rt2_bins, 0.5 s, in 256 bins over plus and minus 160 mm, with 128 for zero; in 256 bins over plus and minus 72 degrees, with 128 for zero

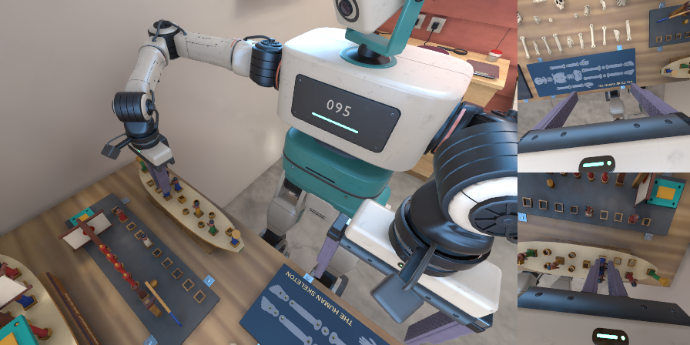R 371 -357 105, 0 -2 -100, -1 -100 2, 18. L 370 190 266, 0 0 -100, 0 -100 0, 128. Base. Camera 560 134 644, -55 -42 -72, -63 78 3

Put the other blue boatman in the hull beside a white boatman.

0 128 128 118 128 129 129 255 128 128 128 128 128 128 0 128 128 128
